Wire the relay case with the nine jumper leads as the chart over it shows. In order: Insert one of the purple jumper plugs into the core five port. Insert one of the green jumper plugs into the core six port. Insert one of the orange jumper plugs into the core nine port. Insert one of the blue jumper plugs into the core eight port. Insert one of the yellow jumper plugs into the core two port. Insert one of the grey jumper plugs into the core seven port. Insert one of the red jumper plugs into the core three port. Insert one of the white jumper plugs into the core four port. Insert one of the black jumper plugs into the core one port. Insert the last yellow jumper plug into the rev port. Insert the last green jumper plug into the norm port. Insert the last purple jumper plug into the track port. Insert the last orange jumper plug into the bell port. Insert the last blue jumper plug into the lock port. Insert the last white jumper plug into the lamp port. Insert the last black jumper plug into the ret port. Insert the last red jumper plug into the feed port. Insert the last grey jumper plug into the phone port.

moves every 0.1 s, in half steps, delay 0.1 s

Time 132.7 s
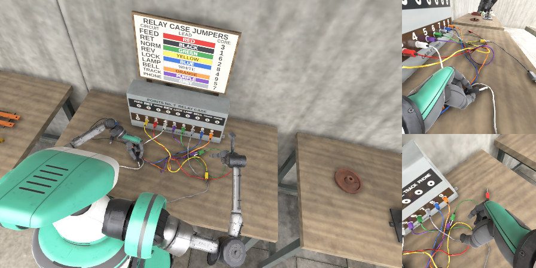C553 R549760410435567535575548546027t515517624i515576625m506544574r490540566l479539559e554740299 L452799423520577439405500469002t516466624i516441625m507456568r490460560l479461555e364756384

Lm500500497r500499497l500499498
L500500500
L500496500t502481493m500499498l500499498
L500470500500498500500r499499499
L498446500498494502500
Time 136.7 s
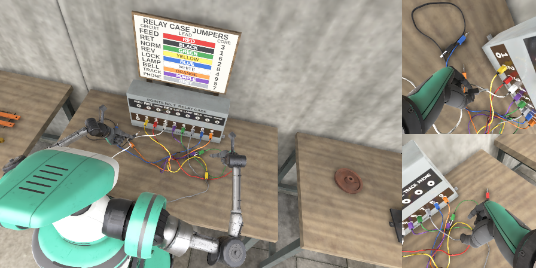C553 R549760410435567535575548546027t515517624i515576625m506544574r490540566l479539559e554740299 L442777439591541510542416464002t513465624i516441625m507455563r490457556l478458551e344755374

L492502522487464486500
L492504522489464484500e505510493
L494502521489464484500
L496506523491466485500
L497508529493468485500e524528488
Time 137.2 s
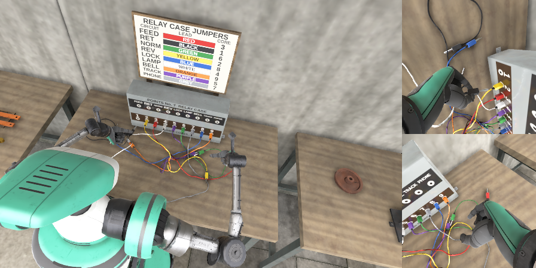C553 R549760410435567535575548546027t515517624i515576625m506544574r490540566l479539559e554740299 L440777446588532535539409487002t513465624i516441625m507455563r490457556l478458551e346758373

L499518541496474487500e542538486
L504530546496482491500e557540488
L505528540497490496500e546526496
L505520528
L502510514
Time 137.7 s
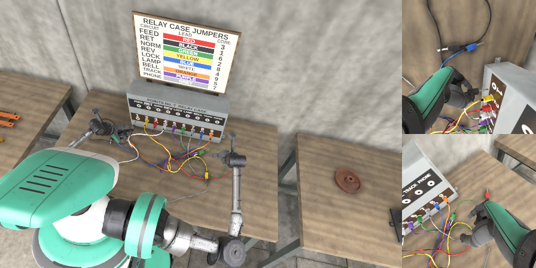C553 R549760410435567535575548546027t515517624i515576625m506544574r490540566l479539559e554740299 L441782456582526550531405499002t514465624i516441625m507455563r490457556l478458551e356766370

Le511508496
L500500500
Le514512489
hold
hold
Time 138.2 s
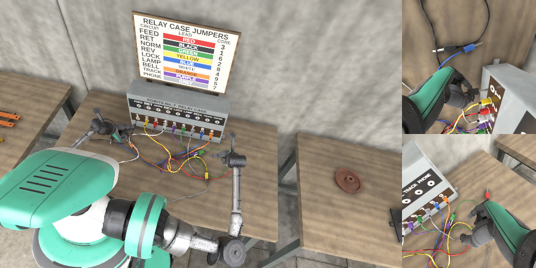C553 R549760409435567535575548546027t515517624i515576625m506544574r490540566l479539559e554740299 L441783458582526551531405499002t514465624i516441625m507455563r490457556l478458551e359767370

hold
hold
L501496504494500499500
L502494510490502500500
L505494515490502502500
L505496519
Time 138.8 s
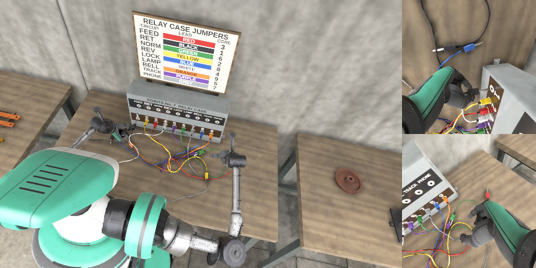C553 R549760409435567535575548546027t515517624i515576625m506544574r490540566l479539559e554740299 L441783459582528550531405502002t514465624i516441625m507455563r490457556l478458551e360767371

L506498523
L505498526498500500500
L505498526
L504498524
L503498516
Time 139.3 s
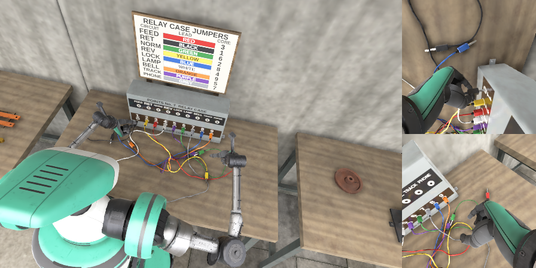C553 R549760409435567535575548546027t515517624i515576625m506544574r490540566l479539559e554740299 L442783465582531548532405505002t513465624i516441625m507455563r490457556l478458551e365764376

hold
hold
L501498504502500500500
hold
Lt503486496i502514495
L501500506t501495499i501505499
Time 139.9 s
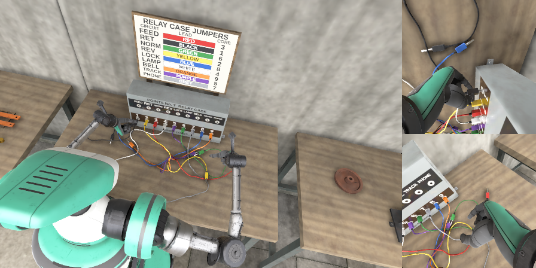C553 R549760409435567535575548546027t515517624i515576625m506544574r490540566l479539559e554740299 L443783466582530548532405504002t513465623i516441625m507455563r490457556l478458551e366764377

L501500508t500501500i500499500
L501498504i500499500
L499498496t501502500i500499500
L493498473t501503500i500499500
L490494455i500498500
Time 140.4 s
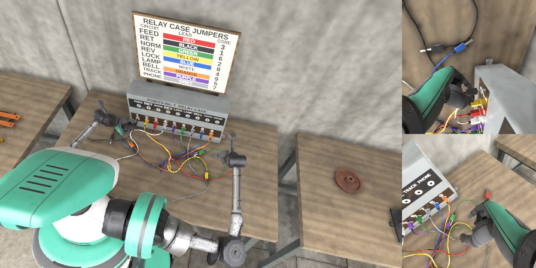C553 R549760410435567535575548546027t515517624i515576625m506544574r490540566l479539559e554740299 L443783467582530548532405504005t513467624i516438625m507455563r490457556l478458551e366764377

L493484463t500502500i500498499
L503478485t500502500m500500502r500501501l500501501
L507482505t501502500i500499500r500501502l500500503
L507492515i500499501m499501506r500502506l500501504
L506494521t502501501m500503505r500501504
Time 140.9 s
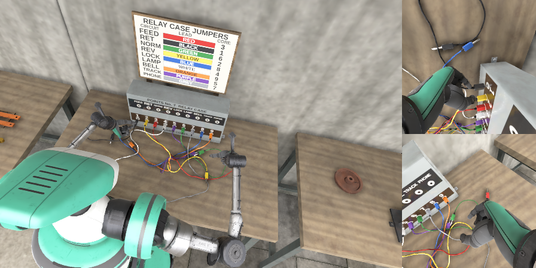C553 R549760409435567535575548546027t515517624i515576625m506544574r490540566l479539559e554740299 L442779461582530548532405504009t513470624i516436625m507455564r490458557l478459552e363765374

L508494523i499500500m500502505
L509492529m500501503r500500502l500500502
L510492535
L510496535i501506499m500499502r500500502
Li502509499r500500502l501501501
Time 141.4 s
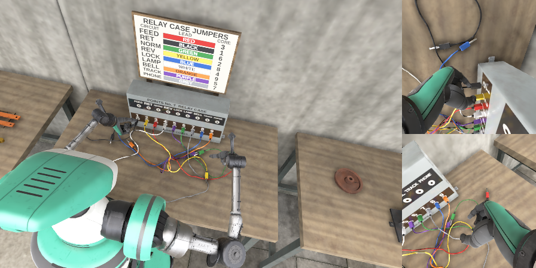C553 R549759408435567536575547546027t515517624i515576625m506544574r490540566l479539559e554740299 L443778463582532547533406506013t515471625i514429626m507458570r490459562l478459556e366763377

Li502510499m500499501
Li502510499r500501501
Li502510498l501501501
L506498511t500503499i502508498m499500501r500501501
L493498497502500498500t500509500i502501499m499500502e483500495
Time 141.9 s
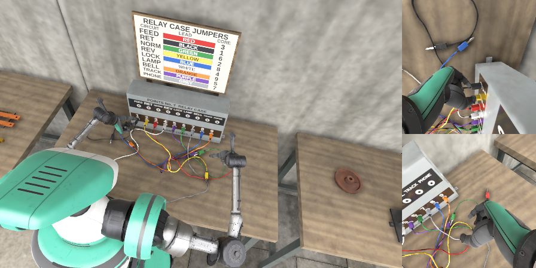C553 R549759409435567536575548546027t515517624i515576625m506544574r490540566l479539559e554740299 L443778465582532547533406506012t515471625i514431626m507457571r490459564l478460557e367763378

L480494479500500498500t500511500i502497499r500500502l500500501
L465474464i501495499m500499502l500500501
L457448455500500500500i499493500l500500501
L463426450i499495501
L473424440
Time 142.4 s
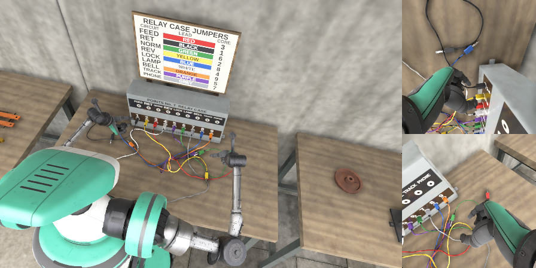C553 R549760410435567535575548546027t515517624i515576625m506544574r490540566l479539559e554740299 L437773460582531547532406506025t515482625i516427625m506456574r490460566l479461559e360763375

L480446422
L482470410
L484490411e477524451
L487494427e490526455
L492498457
